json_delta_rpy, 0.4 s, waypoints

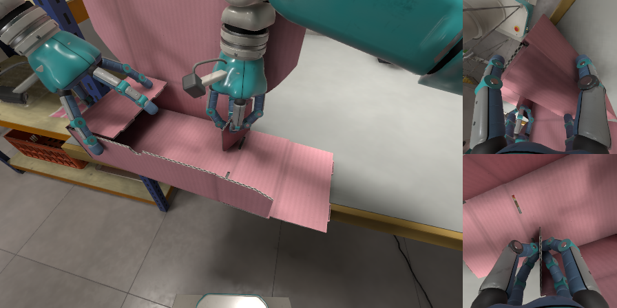R 423 5 832, -9 9 -99, 99 9 -9, 1, tips 0 -5 119, 9 0 120, 0 10 119, -7 0 118. L 425 187 858, 0 -47 -88, 35 83 -44, 126, tips 0 75 122, 74 0 123, 0 -73 123, -73 0 123. Base. Head 1 51. Camera 150 1 1091, 63 2 -78, 2 -100 0

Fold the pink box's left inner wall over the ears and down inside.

{"right": {"position": {"x": -0.1, "y": 0.1, "z": -10.4}, "rotation": {"roll": -0.2, "pitch": 1.1, "yaw": 0.3}, "grip": 0.00, "thumb": {"thumb_x": 0.0, "thumb_y": 24.5, "thumb_z": -21.9}, "index": {"index_x": -32.3, "index_y": 0.0, "index_z": -31.7}, "middle": {"middle_x": 0.0, "middle_y": -33.1, "middle_z": -31.5}, "ring": {"ring_x": 30.4, "ring_y": 0.0, "ring_z": -30.0}}, "left": {"position": {"x": 2.6, "y": 1.4, "z": -10.2}, "rotation": {"roll": -3.6, "pitch": 8.0, "yaw": -1.0}, "grip": 0.95, "thumb": {"thumb_x": 0.0, "thumb_y": -4.0, "thumb_z": 1.5}, "index": {"index_x": -4.4, "index_y": 0.0, "index_z": 1.2}, "middle": {"middle_x": 0.0, "middle_y": 0.4, "middle_z": -0.2}, "ring": {"ring_x": -0.8, "ring_y": 0.0, "ring_z": -0.3}}, "base": {"forward": 0.2, "left": 0.0, "turn_left": 0.0}}
